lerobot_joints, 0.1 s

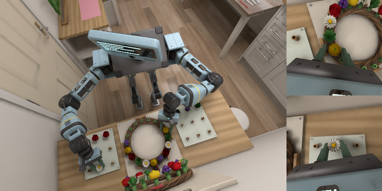R joints 122 51 -70 79 -103 72 11, 713 -358 47, 56 15 -82, 27 -96 0, 36. L joints 126 30 -73 108 -113 84 51, 589 63 60, 52 -24 -82, -42 -91 0, 47. Torso joints 253. Base. Camera 741 -23 910, -43 0 -90, 19 98 -10
{"right_j1.pos": 122.3, "right_j2.pos": 51.4, "right_j3.pos": -69.8, "right_j4.pos": 79.2, "right_j5.pos": -102.7, "right_j6.pos": 71.8, "right_j7.pos": 11.2, "right_grip.pos": 32, "left_j1.pos": 125.7, "left_j2.pos": 30.4, "left_j3.pos": -73.4, "left_j4.pos": 108.1, "left_j5.pos": -113.0, "left_j6.pos": 83.8, "left_j7.pos": 51.4, "left_grip.pos": 43, "t1.pos": 253.3, "forward.pos": 0.0, "left.pos": 0.0, "turn_left.pos": 0.0}

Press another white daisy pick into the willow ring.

{"right_j1.pos": 122.3, "right_j2.pos": 51.4, "right_j3.pos": -69.8, "right_j4.pos": 79.1, "right_j5.pos": -102.7, "right_j6.pos": 71.6, "right_j7.pos": 11.1, "right_grip.pos": 0, "left_j1.pos": 125.8, "left_j2.pos": 30.3, "left_j3.pos": -73.3, "left_j4.pos": 108.0, "left_j5.pos": -112.8, "left_j6.pos": 83.9, "left_j7.pos": 51.3, "left_grip.pos": 43, "t1.pos": 253.4, "forward.pos": 0.0, "left.pos": -0.1, "turn_left.pos": 0.0}
